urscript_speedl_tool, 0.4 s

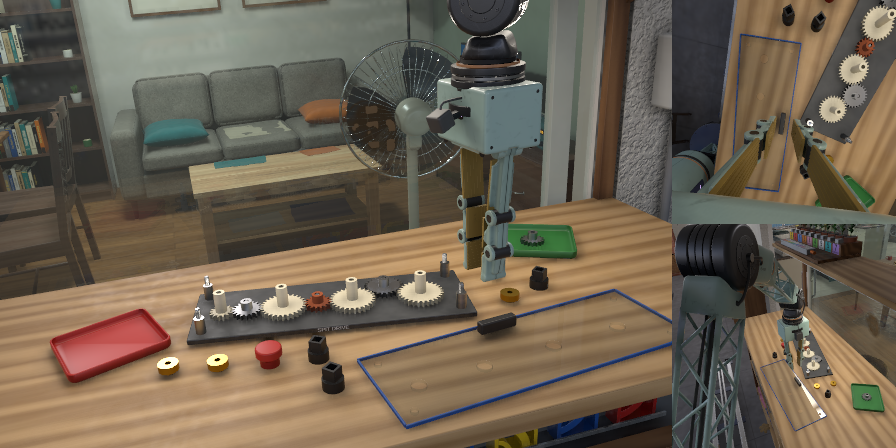R 178 371 789, -1 100 0, -34 0 94, 32. Base. Camera 495, -3 36 93, 100 7 0

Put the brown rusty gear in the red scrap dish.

speedl(in_tool([0.000, 0.000, 0.000, 0.00, 0.00, 0.00]), a=5)
rq_move(208)
set_base([0.000, 0.224, 0.001])
